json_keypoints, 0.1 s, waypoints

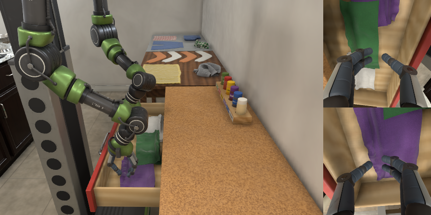R 198 -206 752, 2 0 -100, 100 0 2, 20, tips 0 -19 145, 12 18 146, -12 18 146. L 210 7 808, 6 0 -100, -100 0 -6, 20, tips 0 19 146, 12 -18 147, -12 -18 147. Base. Camera 382 -890 1369, -5 89 -45, 100 4 -2
{"right": {"points": [195.7, -205.8, 872.0, 178.1, -205.5, 751.6, 218.1, -205.6, 752.4], "thumb": [0.0, -19.1, 145.3], "index": [11.5, 18.3, 146.2], "middle": [-11.5, 17.8, 146.2]}, "left": {"points": [202.7, 7.1, 927.7, 189.8, 7.4, 806.7, 229.9, 7.4, 809.1], "thumb": [0.0, 19.2, 145.6], "index": [11.5, -18.2, 146.8], "middle": [-11.5, -18.0, 146.9]}, "base": [0.0, 0.0, 0.000]}

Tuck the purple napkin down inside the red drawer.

{"right": {"points": [196.9, -225.4, 872.7, 180.2, -225.0, 752.2, 220.2, -225.0, 753.3], "thumb": [0.0, -19.2, 145.2], "index": [11.5, 18.2, 146.2], "middle": [-11.5, 17.7, 146.3]}, "left": {"points": [193.6, -23.7, 913.0, 185.8, -23.7, 791.6, 225.9, -23.7, 795.7], "thumb": [0.0, 19.5, 145.5], "index": [11.5, -18.4, 147.2], "middle": [-11.5, -17.9, 147.0]}, "base": [-0.1, -0.4, 0.000]}
